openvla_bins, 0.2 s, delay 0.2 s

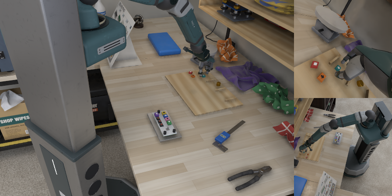R 316 -137 1425, -6 77 64, 82 -33 47, 19, tips 15 23 125, 15 71 126, 7 43 74. Base. Camera 761, 2 -81 -59

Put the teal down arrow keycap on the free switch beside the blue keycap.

127 130 128 153 148 153 51 128 128 128 128 128 128 128 128 128 128 128 128
